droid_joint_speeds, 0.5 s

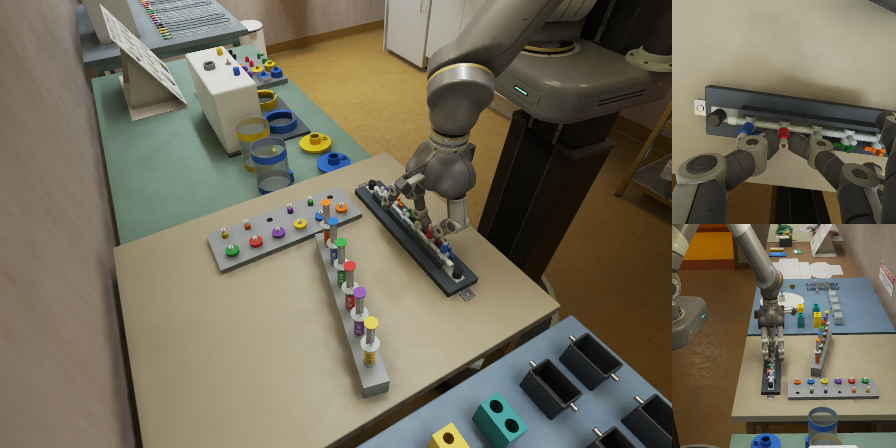R joints -71 38 -44 131 46 36 50, 397 204 81, 0 0 -100, 23 -97 0, 6, tips 0 -16 176, 30 99 175, 0 13 178, -30 97 175. Torso joints 869. Base. Camera 727 634 599, -22 -68 -70, -94 34 -4

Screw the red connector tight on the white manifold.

[-0.31, 0.26, -0.38, 0.01, 0.31, 0.34, 1.38, 1.00, 0.000, 0.000, 0.000, 0.000, -0.007, 0.002, 0.000, 0.000, 0.000, 0.000, 0.000, 0.000, 0.002, 0.000, 0.000, 0.000]
